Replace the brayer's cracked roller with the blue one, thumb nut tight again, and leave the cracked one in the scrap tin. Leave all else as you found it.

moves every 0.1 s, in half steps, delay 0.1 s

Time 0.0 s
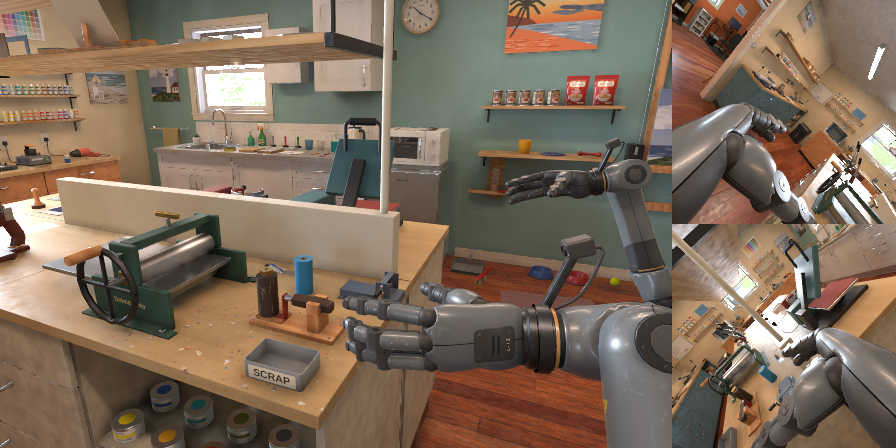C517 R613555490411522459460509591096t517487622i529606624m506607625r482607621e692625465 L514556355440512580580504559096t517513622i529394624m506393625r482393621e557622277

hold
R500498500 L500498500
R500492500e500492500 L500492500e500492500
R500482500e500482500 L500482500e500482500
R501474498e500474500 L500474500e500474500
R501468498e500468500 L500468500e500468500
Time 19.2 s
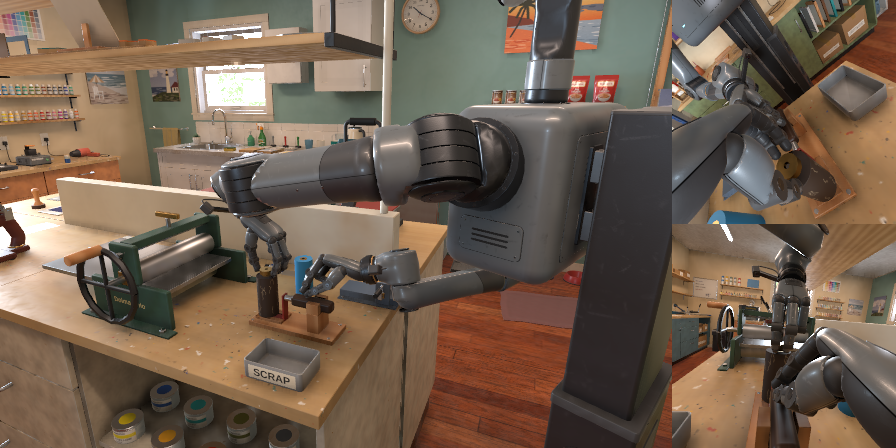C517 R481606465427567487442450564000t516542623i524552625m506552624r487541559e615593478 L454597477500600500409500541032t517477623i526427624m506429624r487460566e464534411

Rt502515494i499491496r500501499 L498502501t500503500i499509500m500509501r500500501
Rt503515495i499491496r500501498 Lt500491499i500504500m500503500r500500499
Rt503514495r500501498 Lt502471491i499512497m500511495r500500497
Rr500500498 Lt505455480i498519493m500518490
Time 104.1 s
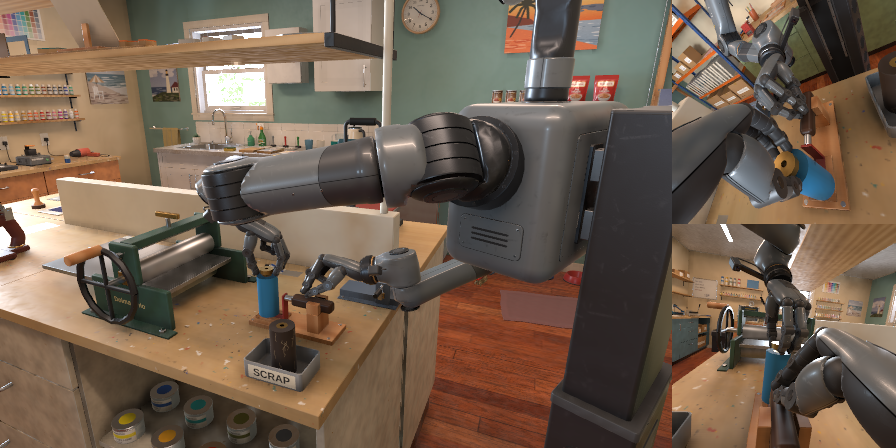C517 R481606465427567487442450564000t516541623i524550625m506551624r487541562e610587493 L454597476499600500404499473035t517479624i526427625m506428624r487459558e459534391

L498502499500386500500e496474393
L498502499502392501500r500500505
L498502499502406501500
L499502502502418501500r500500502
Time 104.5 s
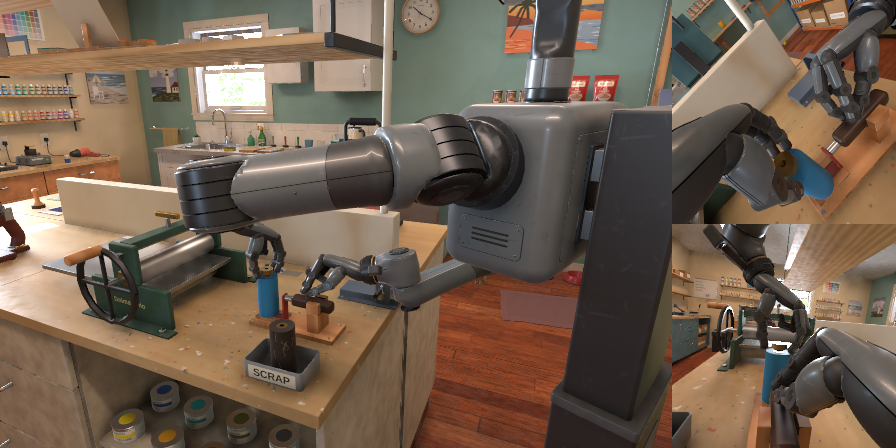C517 R481606465427567487442450564000t516541623i524550625m506551624r487541562e610587493 L454597476499600499453498412039t517481624i526425625m506425624r487460565e460528372

L499502504502424501500e505474466
L501502502502428501500
L501500502502430501500
L501502502502428501500
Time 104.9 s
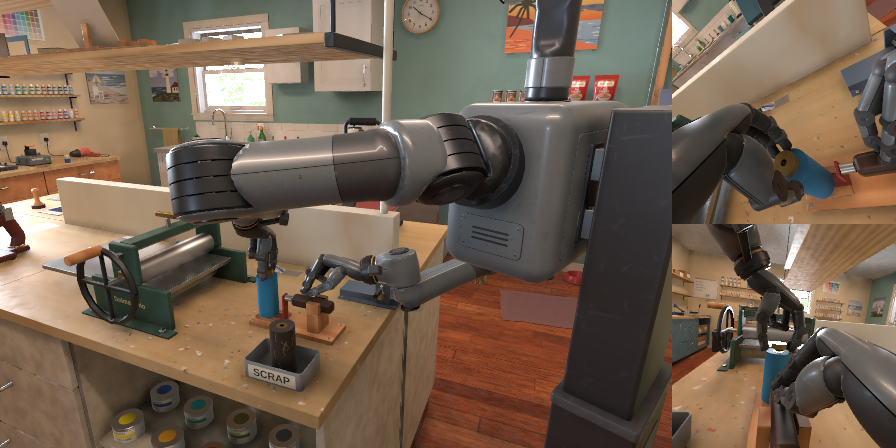C517 R481606465427567487442450564000t516541623i524550625m506551624r487541562e610586493 L454597476500600499506499400040t517481624i526425625m506425624r487460567e461526366

L499502504502416501500e502534499
L497500503502404501500
L497500503500394500500m500501500
L496500505500390500500
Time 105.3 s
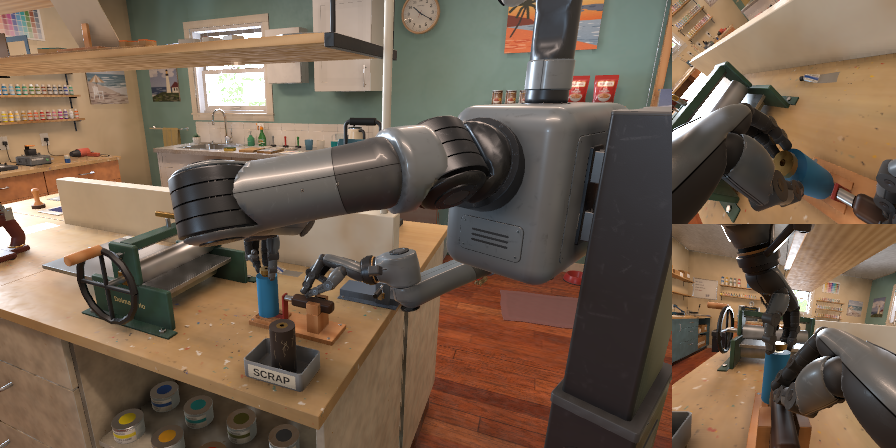C517 R481606464427567487442450564000t516541623i524550625m506551624r487541562e610587493 L454597476500600500566500425040t517481624i526425624m506425624r487460567e461535370

L496502505499388502500e502554583
L495502503498388501500t500497500i500502500m500502500
L497502503498388501500t500492500i499507500m500507500
L497504503498394499500t500488500i499511500m500512500e517526598
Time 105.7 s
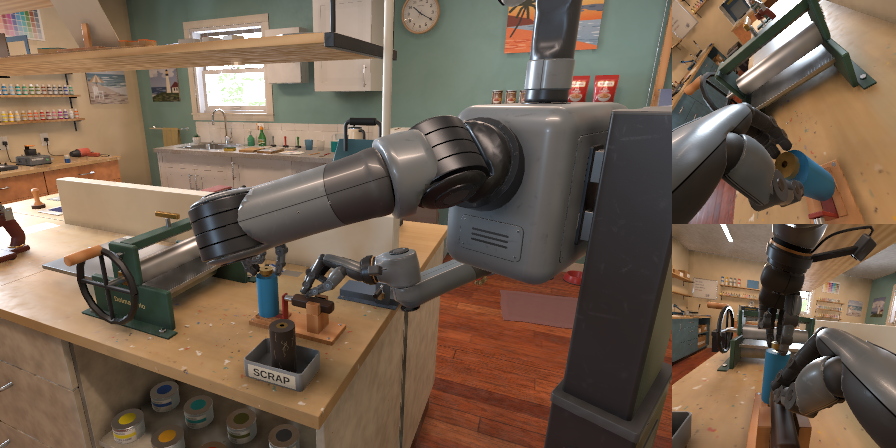C517 R481606465427567487442450564000t516541623i524550625m506551624r487541562e610587493 L454597476500600501600500498037t517480624i526426624m506426624r487460567e463547388

L499504502496432499500t500499500i500501500m500501500
L498502501496474501500t500494498i500501499m500501499r500500499e503494528
L498502499498494499500t502488497i500503499m500502498r500500497
Lt502483495i499507498m500506497
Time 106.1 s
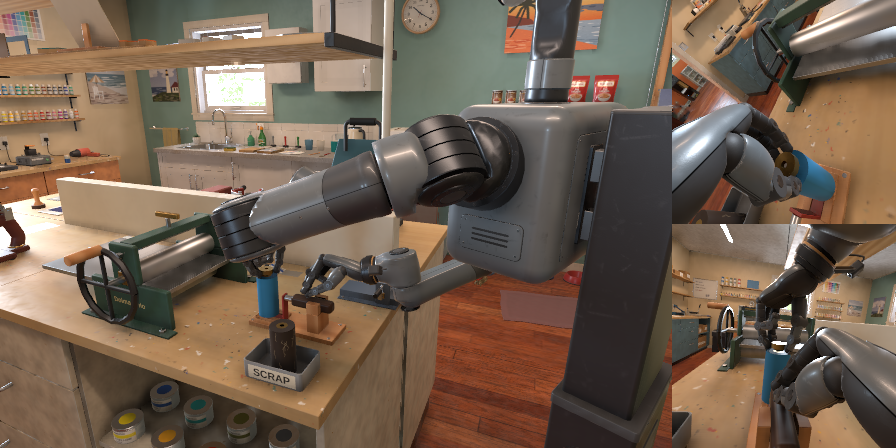C517 R481606465427567487442450564000t516541623i524550625m506551625r487541562e610587493 L454597476500600500592500539027t516475623i526431624m506431624r487460566e464547397

Lr500500497
L495502503500506500500t501484496i499508498m500507498r500500497
L495502503500542500500r500500497
L496502501501584498500t502485496m500506499r500500497
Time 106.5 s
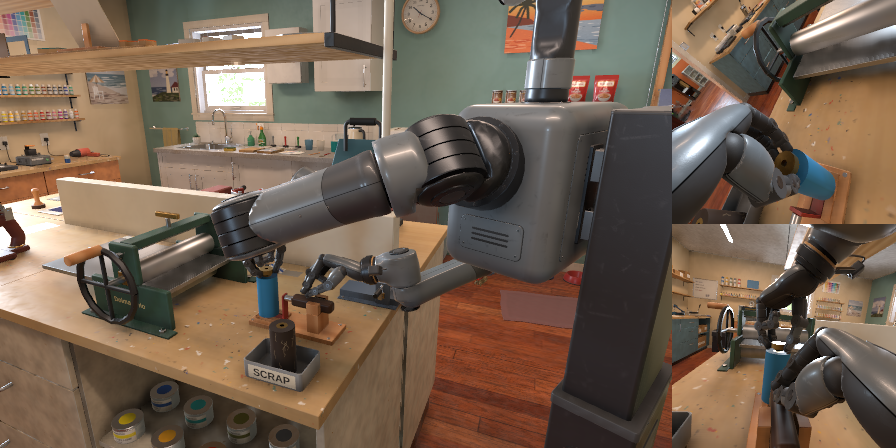C517 R481606465427567487442450564000t516541623i524550625m506551625r487541562e610587493 L454597476500600500594500534024t516473623i525432624m506433623r487460562e463546394

L496502499501608498500t502484496r500500497e479450409
L498502499501614498500
L499502502501614498500r500499497
L499502502501614498500
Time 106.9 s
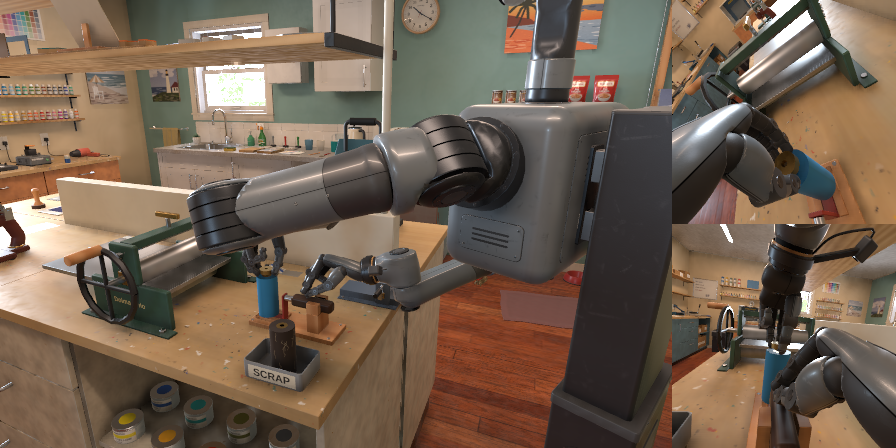C517 R481606465427567487442450564000t516541623i524550625m506551625r487541562e611587493 L454597476500600499591500458024t517473623i525432624m506433624r487460559e460536375

L500504500501612498500e502440438
L500504500501608498500t501485496r500499499
L500504500501596496500e499444487
L500504500501580496500
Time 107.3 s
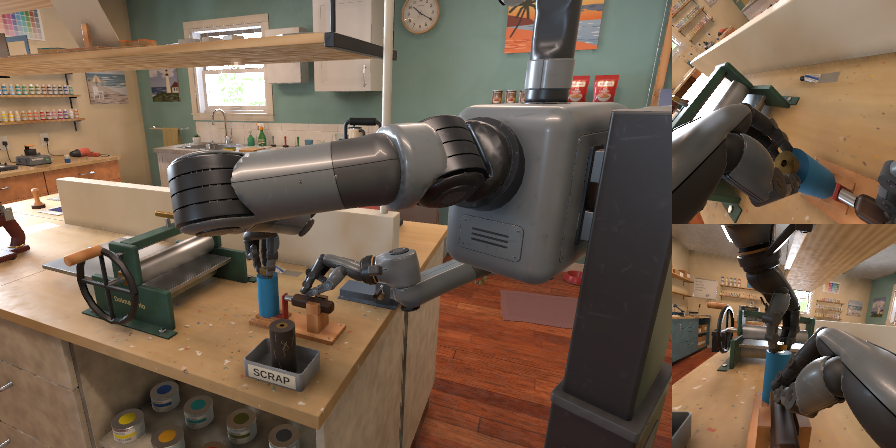C517 R481606465427567487442450564000t516541623i524550625m506551624r487541562e611587493 L454597476499600499533499406024t517473623i526431624m506433624r487458557e460524367

L498504499501570498500
L498504499501568498500
L498504501500568500500
L498504501500568500500e495526526
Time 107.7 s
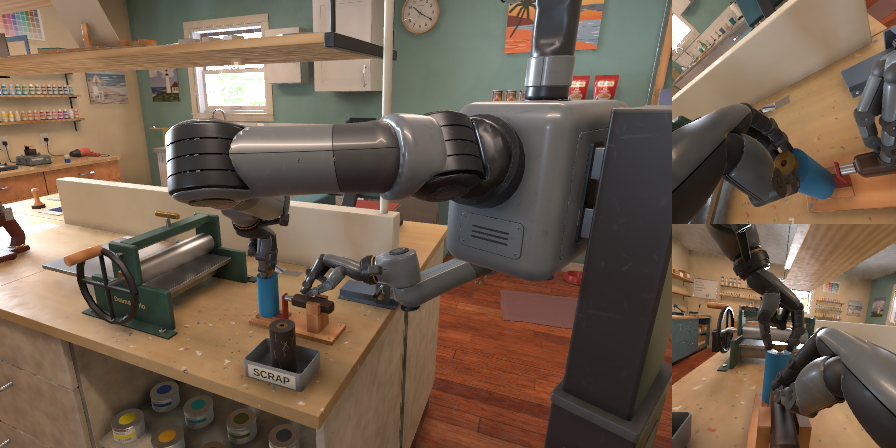C517 R481606465427567487442450564000t516541623i524550625m506551624r487541562e611586492 L454597476499600500481500402024t517473623i526431624m506433624r487458557e459519371

L498504501498574499500e495548532
Re499502502 L498502501499590498500
L498502501499606498500
L499502504500612500500
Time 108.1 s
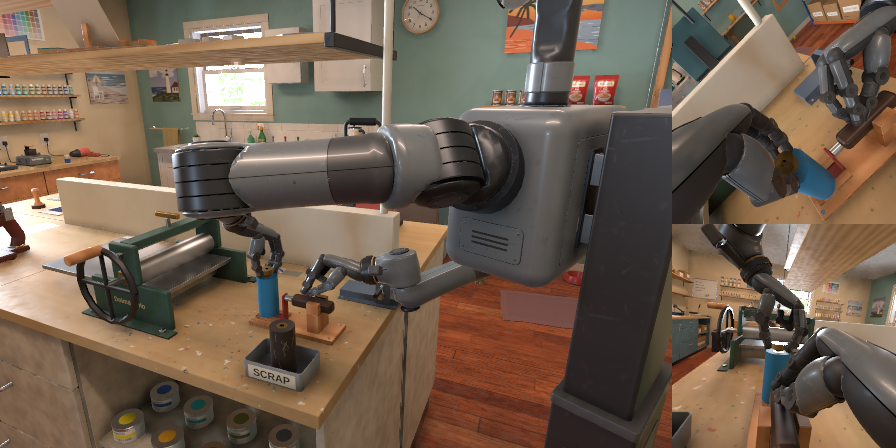C517 R481606464427567487442450564000t516541623i524550625m506551624r487541562e610587493 L453597476500600500428500430024t517473623i526431624m506433624r487458557e458528383

L499502504500612500500
L497502503498614499500e519512611
L497502503498614499500t501490498i500505499m500504499
L497500503498612501500t500498500i500501500m500501500e529500597
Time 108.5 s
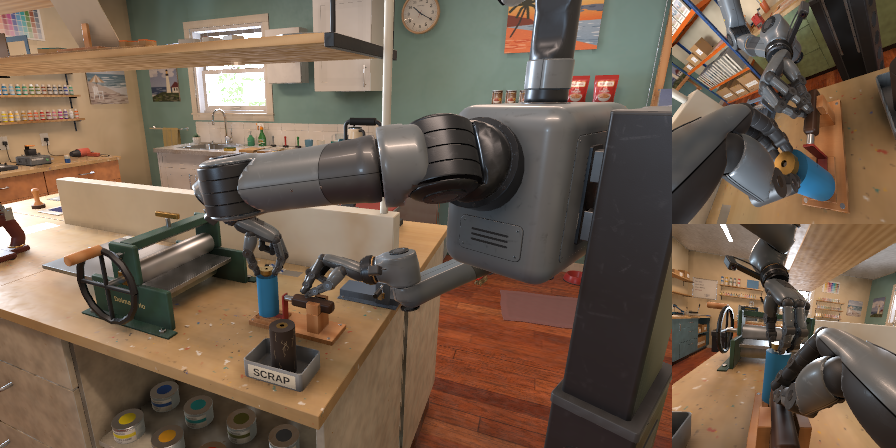C517 R481606465427567487442450564000t516541623i524550625m506551624r487541562e610587493 L454597476500600501400500507024t517473623i525431624m506433624r487458557e462532406

L497500503498584501500t499501500i500499500m500499500
L496502501499502502500t499501500i500498500m500498500
L494502498499426502500t499502500i500498500m500497500e479496447
L495504496499392502500t500502500i500497500m500497500
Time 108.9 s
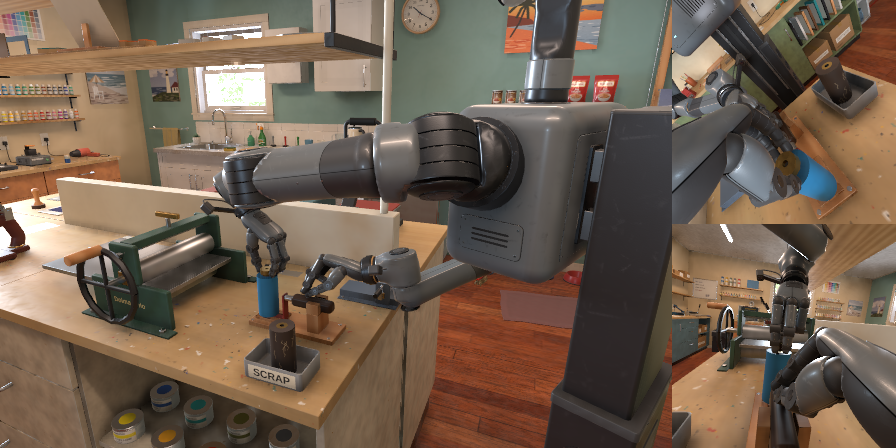C517 R481606465427567487442450564000t516541623i524550625m506551625r487541562e610587493 L454597477500600500407500536028t516475624i526430624m506432624r487458557e463532408

L497502497499386502500t501506500i500496500m500495500r500501502
L498502499500386500500i500497500r500501505e479480388
L498502501500386500500t500504500m500496500r500502506
L498502499500388500500r500501506
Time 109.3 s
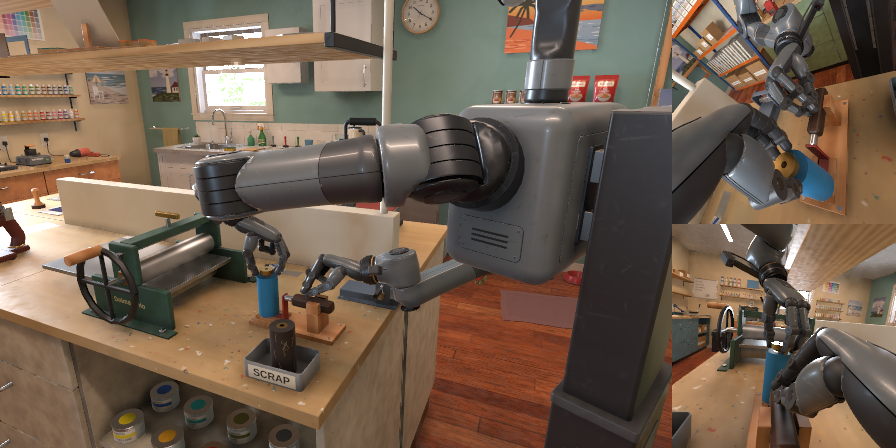C517 R481606465427567487442450564000t516541623i524550625m506551624r487541562e610587493 L454597476499600499411499455037t517480624i526426624m506427624r487459560e458528386

L498504499502394501500r500501505e501458411
L498504499502410501500m500499501r500500504
L498504501502424501500e506462456
L498504501500430500500
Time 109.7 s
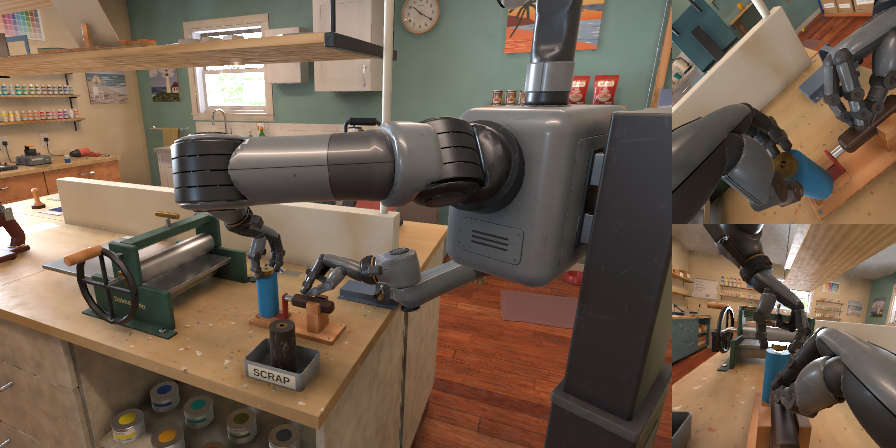C517 R481606464427567487442450564000t516541623i524550625m506551625r487541562e610587493 L454597476499600499462499407039t517481624i526426624m506425624r487460566e459520372

L498504501501432498500e505500466
L499502502502432499500
L499502502502432501500m500501500
L499502502500426500500
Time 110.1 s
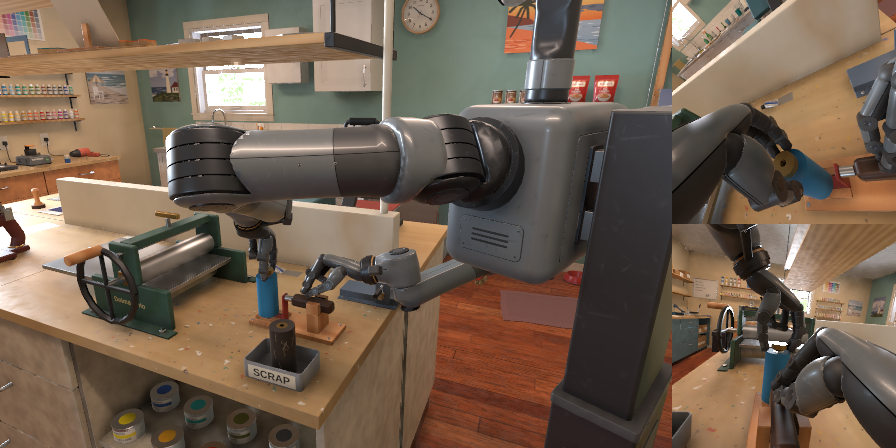C517 R481606464427567487442450564000t516541623i524550625m506551624r487541562e610587493 L454597476500600499512499401040t517481624i526426624m506424625r487460566e460522367

L499502504500412500500
L496502505501400502500
L496502505501392502500
L496500505499388502500e496550574
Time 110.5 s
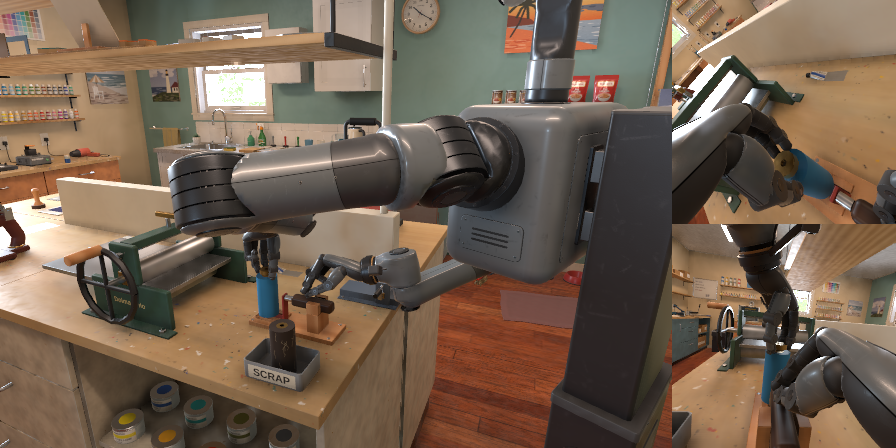C517 R481606464427567487442450564000t516541623i524550625m506551624r487541562e610587493 L454597476500600500572500430039t517481624i526426624m506425625r487460566e460533372

L497502503498388499500
L497502503498388499500t500495500i500504500m500505500
L495502503498388501500t500490500i499509500m500511500e517546598
L498502501496406501500t500488500i499511500m500511500e516524585
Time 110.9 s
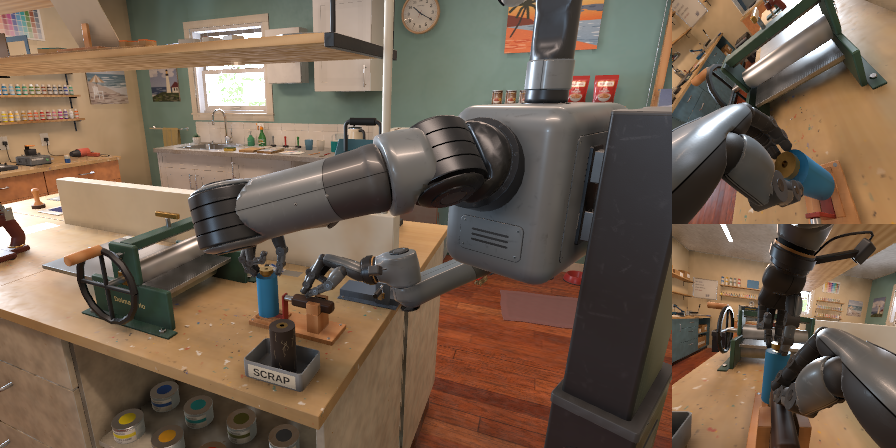C517 R481606464427567487442450564000t516541623i524550625m506551624r487541562e610587493 L454597476500600501600499507035t517479624i526428624m506428625r487460566e462543391

L499502502496450501500t500499500i500499500m500501499
L499502504498484499500t502493498i500497499m500502497r500500498
Lt503487496i500500499m500506496r500500497
Lt503486496i500504499
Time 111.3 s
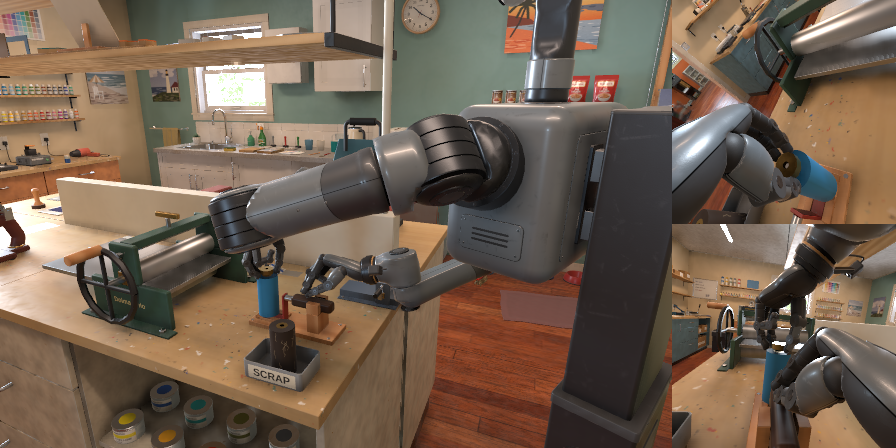C517 R481606465427567487442450564000t516541623i524550625m506551624r487541562e610587493 L454597476500600500592500540030t516476624i526431624m506429625r487460566e463544397

Lt502484496i499507499m500512497r500500497
L495502503500510500500t503478494i499510498m500515495r500500497
L495502503501548498500t505463485i499517495m500523491
L497502503501584498500t508453476i498522492m500528487r500500497e481460435
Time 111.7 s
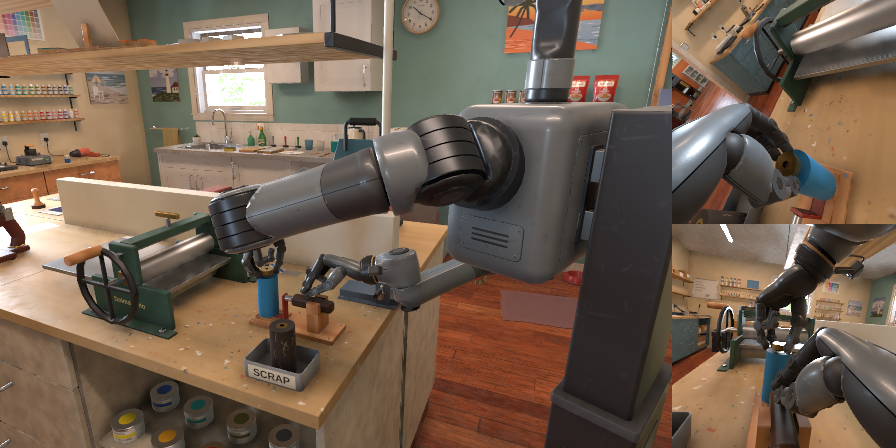C517 R481606465427567487442450564000t516541623i524550625m506551625r487541562e610587493 L454597476499600500594501533027t516475623i525434624m506429625r487460562e462543394

L498502501501600498500t508452475
L498502501501604498500t509452474i498523491m500528486r500499497
L499502504501604496500
L501502502501604496500t510455475i498525490r500499498e501450428
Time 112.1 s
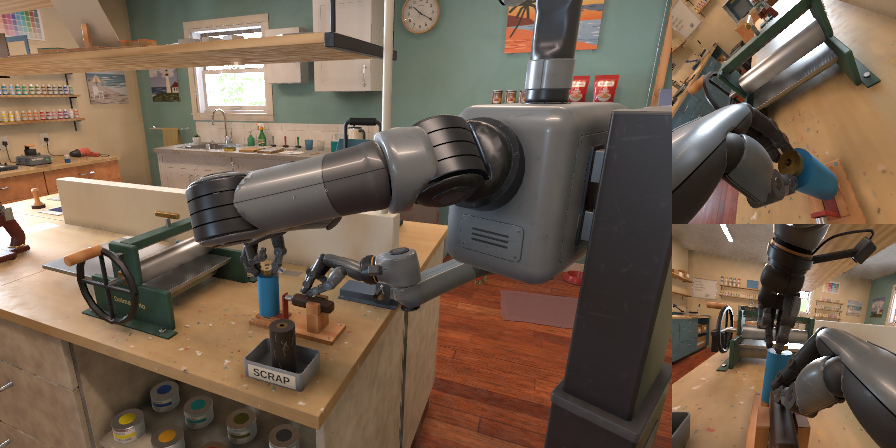C517 R481606465427567487442450564000t516541623i524550625m506551624r487541562e610587493 L453597475498600499592501461014t511466621i525434624m506436624r487459559e460533375

L510502509502604494500t513468482i498526490m500512495r500499499
L516502509501602496500t510477489i498522493m500511497r500499499
L521502506501592496500t508483492i498519494m500510497r500499499e500456484
Re499502498 L517502498501580496500t504491496i499514496m500510497r500499499e498454501
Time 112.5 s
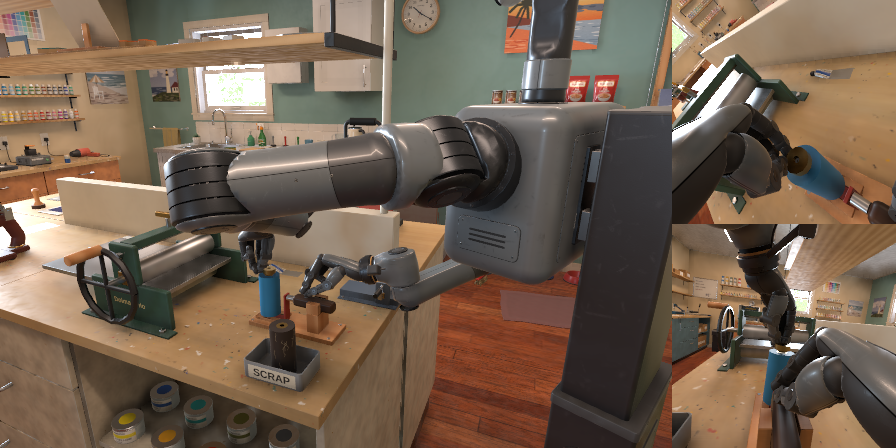C517 R480606464427567487442450564000t516541623i524550625m506548622r487541562e610587493 L452597476498600499541500409000t515449616i525440623m506444621r487458557e460523367

L513504497499574496500t504496499i499510497m500508498r500499499
Ri500498498m500501501 L507504498499568496500t503502502i500506499m500504500r500499499
Rt502508498 L507506498499564496500t502507504i500503500m500501501
Rt502509497i500497498m500500501r500500499 L507506498497566497500t502509504i500502499e495514526
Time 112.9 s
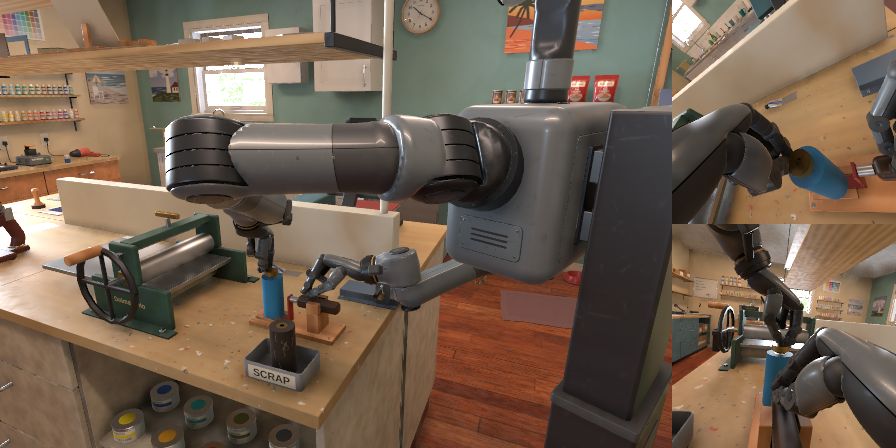C517 R481606464427567486442450564000t516540623i524549624m506547622r487541562e610587493 L452597477498600501489501401000t516450618i525441624m506444623r486457556e460517371

Rt502510497i500497498e500504500 L505506495497576497500t501510504i500502499m500500501r500501501e494544529
Rt502511496i500496498m500498500r500500498 L506508493497586495500t500511504i500501500m500499501r500501502
R498522508t502512496i500496498 L506508493497594495500t500511504i500501500r500502503
Rt502513496i500495498m500497500r500500498 L504508493497600497500r500501504
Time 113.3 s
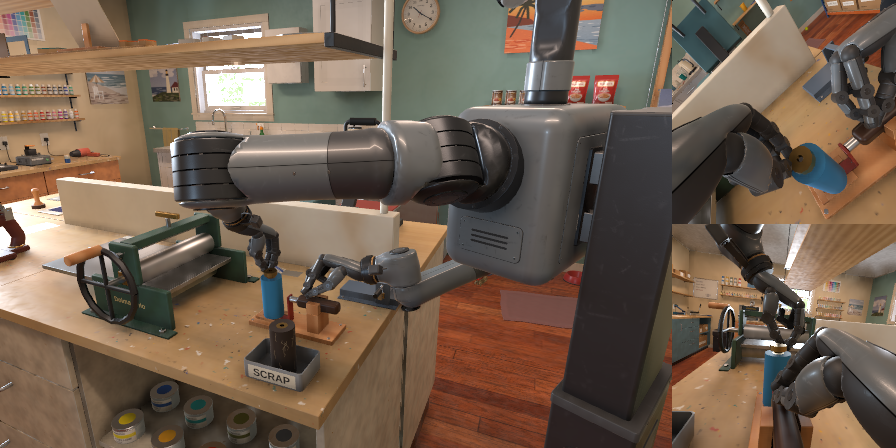C517 R481606464427567486442450564000t516540623i524549624m506548622r487541560e610587493 L453596477498600502437500423000t517455620i525437625m506443624r486457557e458526380

Rt503514495i500495497m500496499 L502508492495594496500t501507502m500499500r500501504
Rr500501498 L498508491495582496500r500501504
Rt503512495m500497499 L494508490496574499500t500502500m500499500e510512575
Rt503513495m500496498 L491508489496570501500i499509498r500501502e512502570
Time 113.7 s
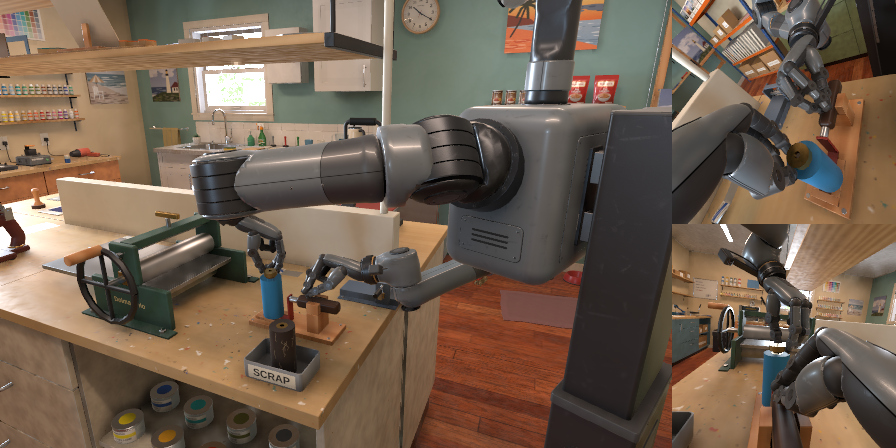C517 R481606464427567486442450564000t516541623i524549624m506549623r487542558e610587493 L455596478500600502403501477011t517464623i526430626m506442624r487459562e460531397

Rt503514495i500495497m500495498 L488508491496570501500r500500502e514494568
R496522505t503516494i499494497m500494498 L487506488494570500500t500504501i499511498m500496501r500500504e517496565
Ri499494497r500500499 L483506485494550500500i499513497m500496500
Ri499494497 Li499516496
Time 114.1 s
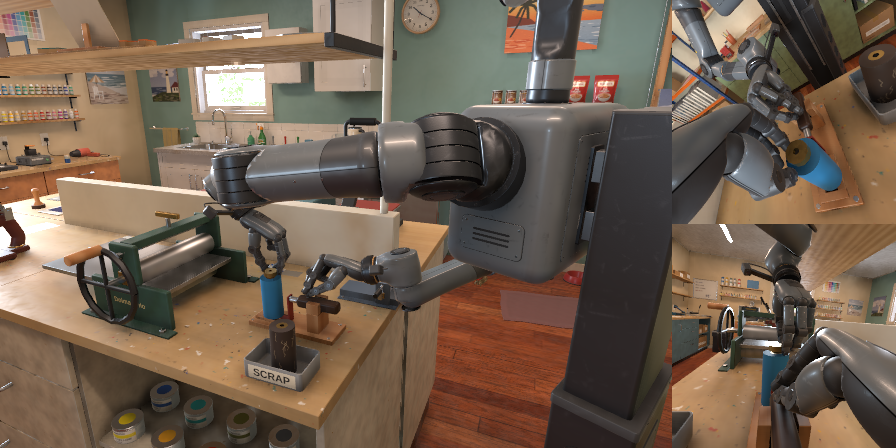C517 R481606465427567486442450564000t515541623i524549624m506550623r487542558e610587493 L456596478501600501404500528019t517467624i526425627m506439625r487460566e463530409

Ri500494497 Li498520495
Ri500494497 Li498523494
Ri500494497 Li498526493
R493522502i500494497 L481504495i498527492
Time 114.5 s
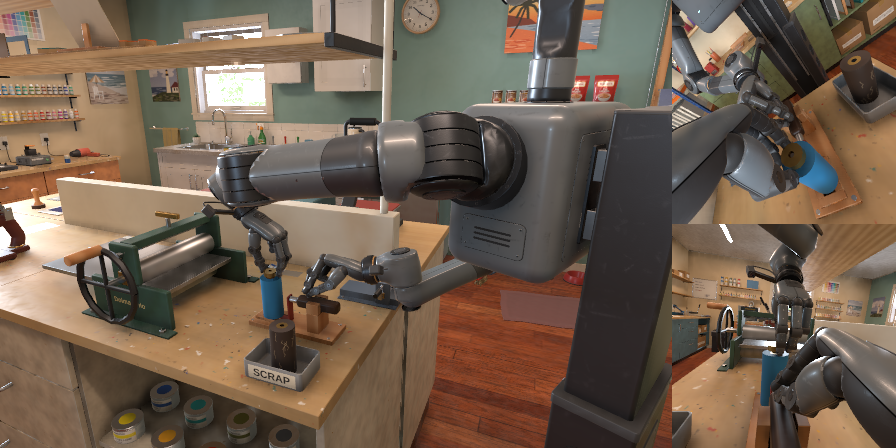C517 R481606464427567487442450564000t515542623i524549624m506550623r486542557e610587493 L456597477501600501404501529021t517469624i526425626m506438624r487459566e463531409

Rt503514495m500494498 Li498529491
Rt502506498i500499499m500498500r500501498 Li497531491
R495522503t501501499i500502500m500500501r500501499 L478504496498502501500i497532490
Rt501501499i500502500r500500502 Li497533489
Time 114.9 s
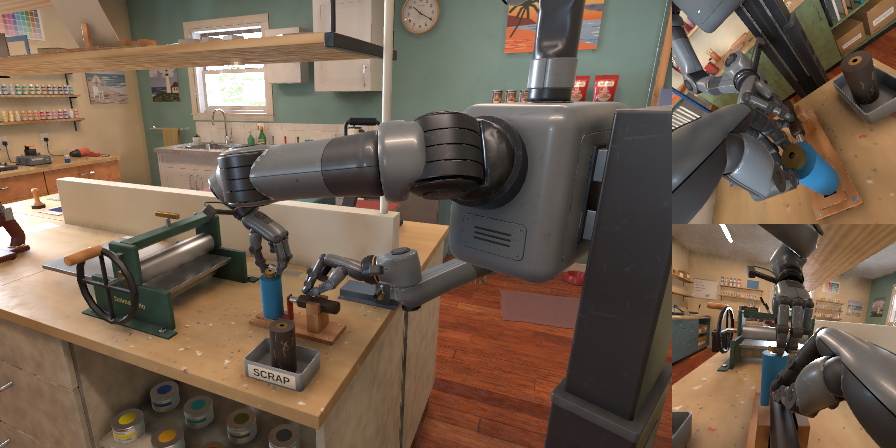C517 R481606464427567487442450564000t515541623i524549624m506550623r486543556e610586493 L456597477501600501404501529019t517469624i526428626m506438624r487459566e463531409

R493522504t501506498i500499499m500497500r500498504 Lt500501500i497533488m500499500
Rt502512496i500495498m500494498 L474504497t500507500i498528489m500493501
Rt503516494i500494497m500492497r500500501 Lt500512500i498522490m500488500
Ri500494497r500501498 Lt500512499i498520490m500488500
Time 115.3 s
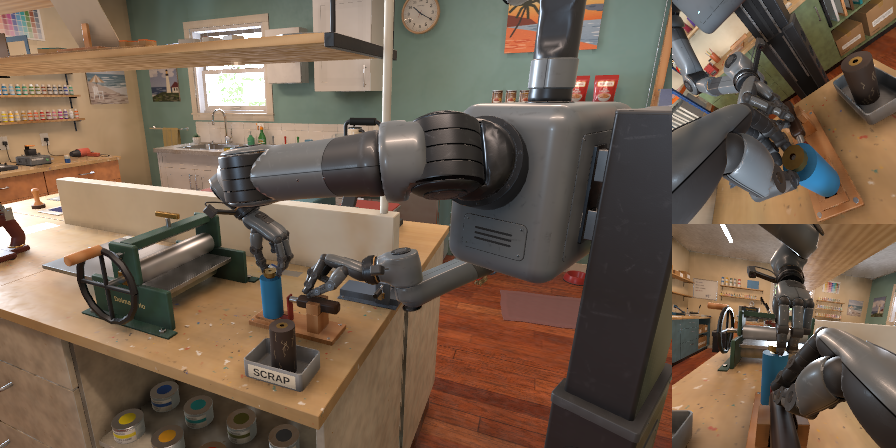C517 R482606464427567487442450564000t515541623i524549624m506551624r487541559e610586493 L457597477501600501405501530024t517472624i526429626m506434625r487459566e463531409

Ri500494497 Lt500508500i498519492
Ri500494497m500493497 Li498519493
Ri500494497 Lt500501500
L478500496498480501500
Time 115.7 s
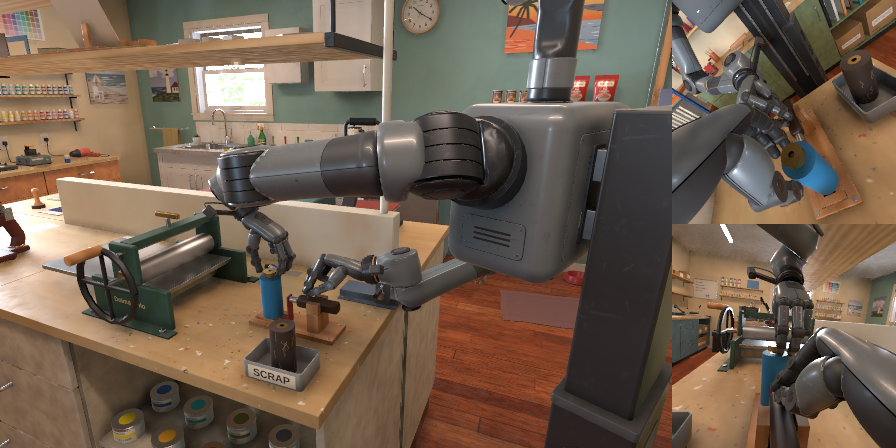C517 R481606464427567487442450564000t515541622i524548624m506550623r486542557e610586493 L456597477501600501404500530040t517482624i526426624m506425625r487459566e463531409

L481500495498448501500i498520494
L481502495498426501500
Rt503507498i500499499m500495498r500501498 L486500496498420499500i499517495e483488427
Rt502501500i500502500m500498500 L490500499500438500500i499516496e487482441
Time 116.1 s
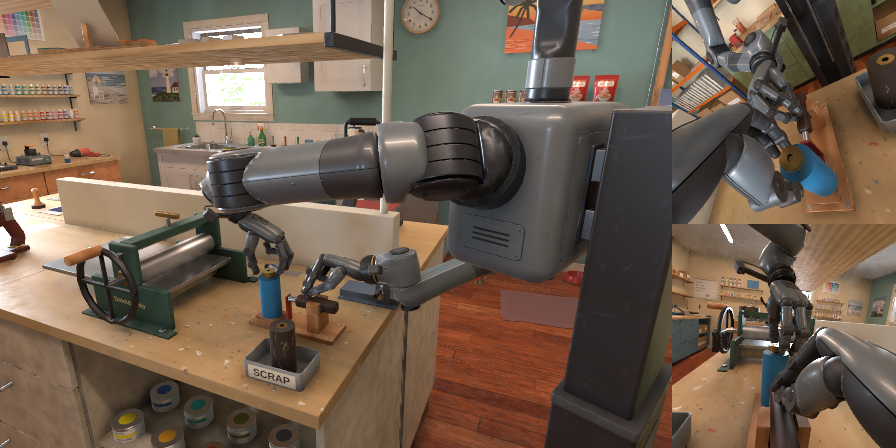C517 R481606465427567487442450564000t515542622i524548624m506552624r486542557e610586493 L455597476499600500401499490038t517482623i526429623m506424625r487459567e460530397

Rt502505499i500500499m500496499r500500501 L489500501500470500500i499513497
Rt503511497i500496498m500492497r500499503 Li499512497
Rt503515495i499493497m500489495r500499502 L491500504i499510498
L491500502t500499500i499509498
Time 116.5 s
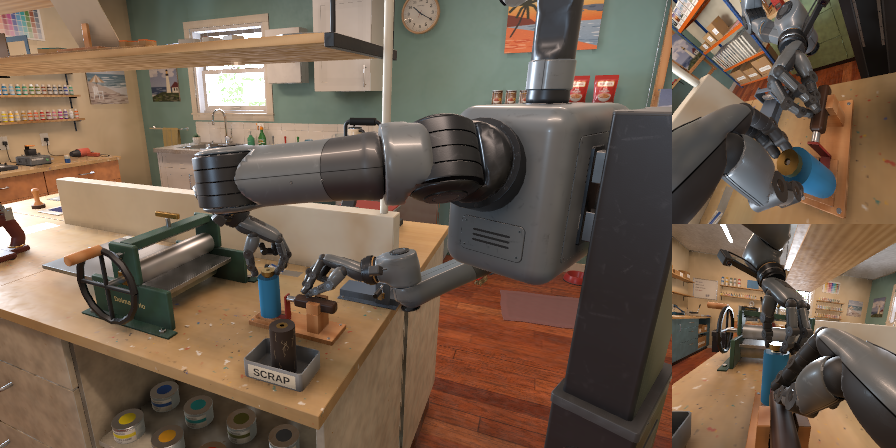C517 R481606465427567487442450564000t515542623i524550625m506553625r487542558e610587493 L454597476499600501405499470037t517482623i526431623m506424625r487459567e459529393

Rt504513495i499492497m500489496r500500499 L492500498t500498500i500500501m500501500
Rt503507497i500495498m500491497 L495498495t501488498i500502500m500505499r500500499
Rt503504499i500497499m500493498r500500501 L498498493t502476494i499509498m500511497r500500497
Rr500499503 Lt504462485i499519494m500519493
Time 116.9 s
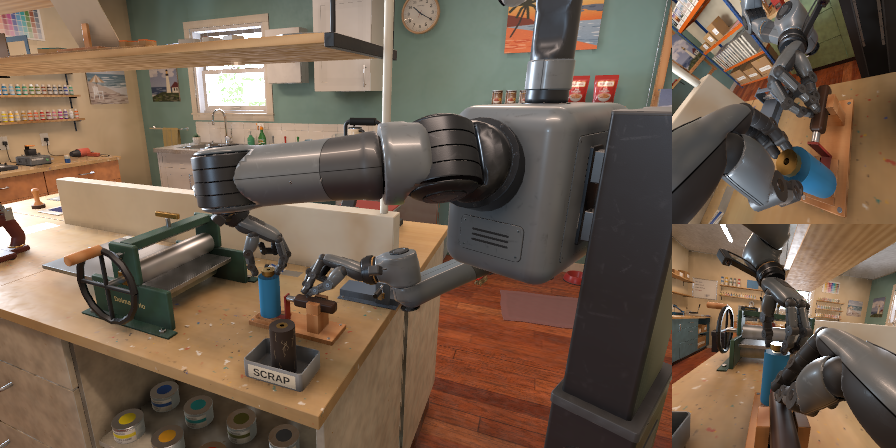C517 R481606465427567487442450564000t514542623i524549624m506552625r487542557e610587493 L454597476499600501405499470031t517476623i526429624m506427624r487459566e459528392

Lt505459480i498524492m500520492r500500497
Rr500499503 L500502500499500498500t505465484i498523493m500515494r500500497
L500500500499506498500t507462480i498525491m500516493
L499500498498516499500r500500497
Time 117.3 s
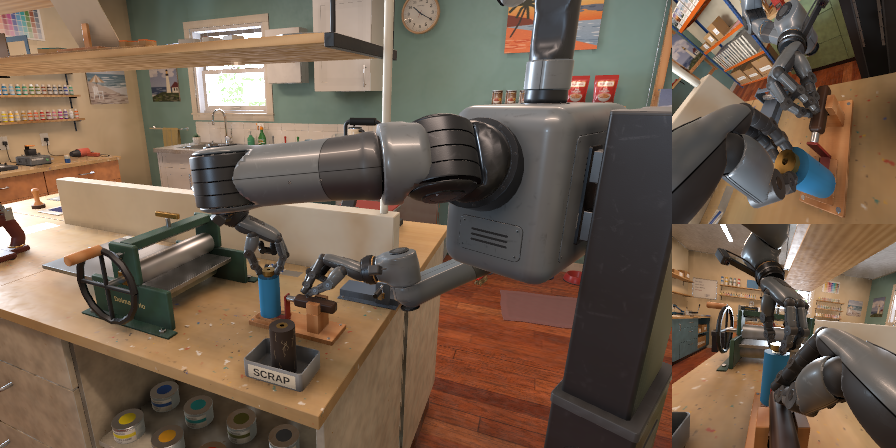C517 R481606465427567487442450564000t515542623i524549625m506552625r487541561e610587493 L454597476500600501404500470022t515470622i526430624m506433622r487459562e459528393

L499500498498530499500t508457477i497530489m500521492r500500497
L500500500498544499500
Rt502503499i500499499m500497498r500500501 L498500499498552499500r500499497
Rr500500502 L499502498498554499500
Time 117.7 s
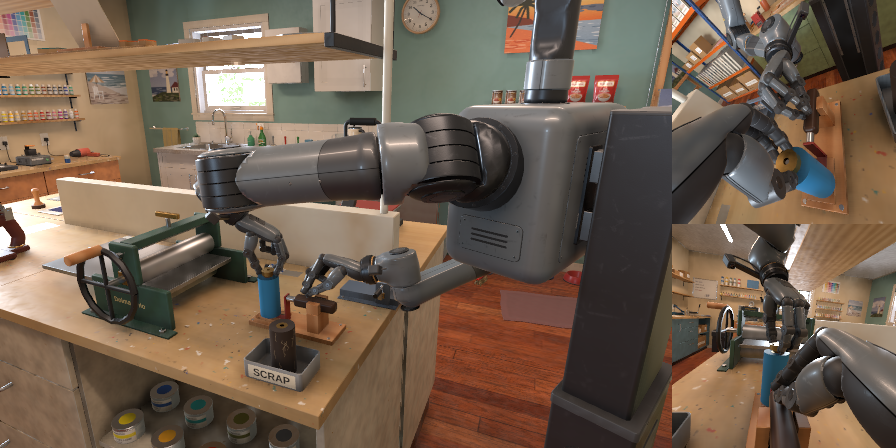C517 R481606465427567487442450564000t515542623i524549625m506552625r487541561e610587493 L454597476500600501400500495020t517470622i526430625m506435623r487459559e460530401

Rt502505499m500496498 L497502495498542499500
Rt503508498i500496498m500494498r500500499 L497502495498522499500t506457476i497531488m500517492r500499499
Rt503509497i500496498m500493497
Rt503507498i500497498m500494498r500500497
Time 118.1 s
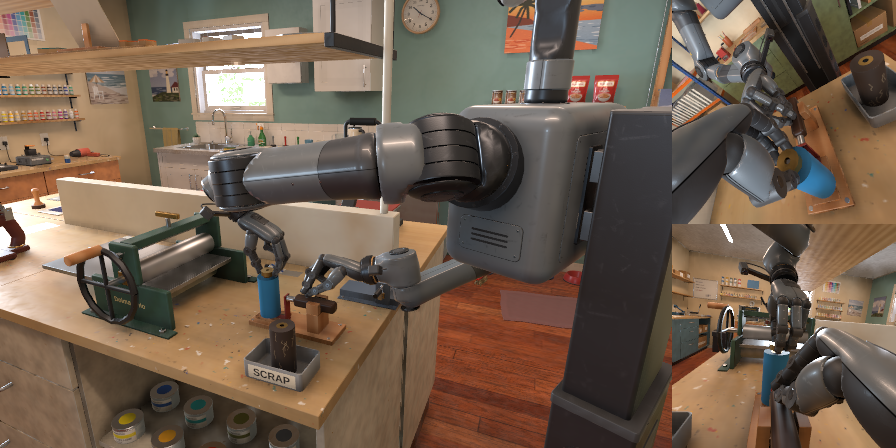C517 R481606464427567487442450564000t515542623i524550625m506553625r487541562e610587493 L454597476500600501402500518020t518470622i526430625m506436623r487458557e461531405

Lt506458477i498529489m500516493
Rt503508497i500496498m500493497 Lt502478492i499515496m500508497
Lt499500500i500500501m500501500
Rt503509497i500496498r500501499 Lt500501500i500499500m500499500
Rt503512495i500495497m500492496 L497502497t500501500i500498500m500499500
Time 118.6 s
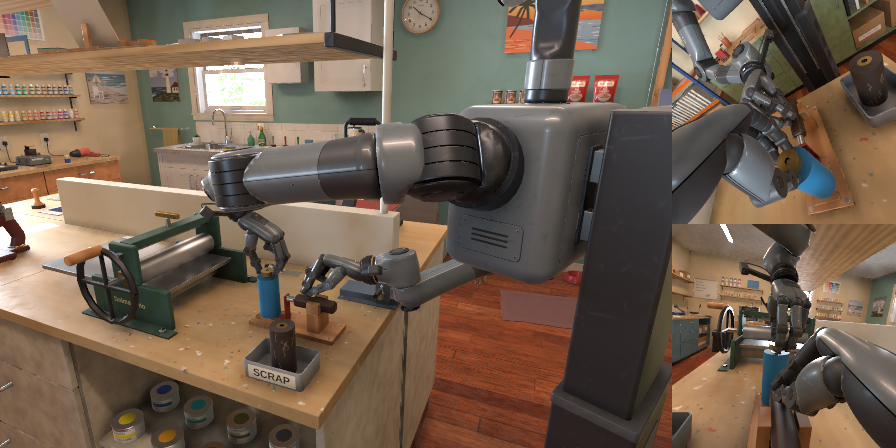C517 R481606465427567487442450564000t515542623i524550624m506553625r487541560e610587493 L454597476500600501402500518023t518472623i526429625m506435623r486458557e461531405

Ri500494497m500491496r500501499 Lt500501499i500498499m500498499
Rr500500499 Lt500502500i500497500m500497500
Rt504514495i499493497m500490496r500500498 Lt499510500i501493499m500491500r500501504
Rr500501498 Lt499509501i501495500m500490501r500501505
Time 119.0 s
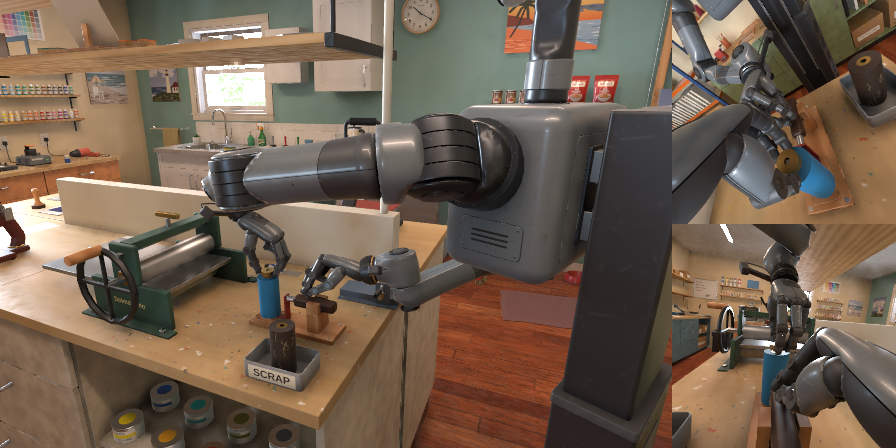C517 R481606465427567487442450564000t514543622i524549624m506553624r487542559e610587493 L454597476500600501402500518029t518474622i526426625m506431623r486458557e461531405

Rt504512496m500489497 Lt499507501i500498500m500491501r500501505
Rt503507498i500496499m500492498 Li500502500m500497501r500501506
R498520499t503504499i500497499m500493498r500499502 L498502501500482500500i500503500m500501501r500501505e495492488
Rr500498503 L497502503500456500500m500503500
